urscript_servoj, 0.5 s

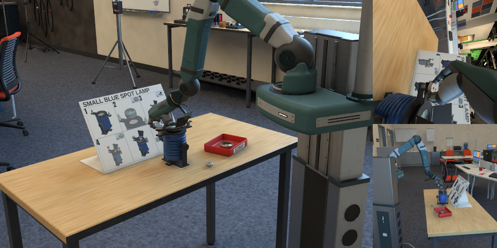R joints 55 48 121 -37 -48, 354 -448 175, -18 -53 -83, 95 -32 0, 13, tips 15 28 125, 15 68 126, 6 43 74. Torso joints 815. Base. Camera 846 1191 745, -33 -89 -31, -94 35 -2
servoj([0.9614, 0.8394, 2.1053, -0.6492, -0.8413])
rq_move(221)
set_thumb([0.015, 0.028, 0.125])
set_index([0.015, 0.068, 0.126])
set_middle([0.006, 0.043, 0.074])
set_torso([0.815])
set_base([0.000, 0.000, 0.0000])

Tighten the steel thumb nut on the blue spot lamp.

servoj([0.9908, 0.8105, 2.0256, -0.4010, -0.4469])
rq_move(255)
set_thumb([0.017, 0.048, 0.118])
set_index([0.018, 0.044, 0.118])
set_middle([0.006, 0.043, 0.069])
set_base([0.000, 0.000, -0.0005])
